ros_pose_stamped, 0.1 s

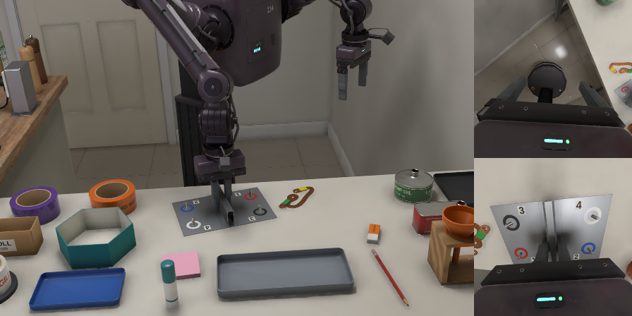R 320 -477 25, 0 0 -100, -63 -78 0, 16. L 442 -41 188, 0 0 -100, 0 -100 0, 110. Camera 1049 -1385 723, -53 72 -45, 81 58 -5
right_pose: {position: {x: 0.3201, y: -0.4770, z: 0.0253}, orientation: {x: -0.944, y: 0.331, z: 0.002, w: 0.001}}
right_gripper: {position: 0.0159}
left_pose: {position: {x: 0.4420, y: -0.0408, z: 0.1884}, orientation: {x: 1.000, y: 0.000, z: 0.001, w: 0.000}}
left_gripper: {position: 0.1100}

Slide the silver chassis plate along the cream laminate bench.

right_pose: {position: {x: 0.3201, y: -0.4765, z: 0.0245}, orientation: {x: -0.944, y: 0.331, z: -0.001, w: 0.002}}
right_gripper: {position: 0.0358}
left_pose: {position: {x: 0.4421, y: -0.0410, z: 0.1881}, orientation: {x: 1.000, y: 0.000, z: 0.001, w: 0.001}}
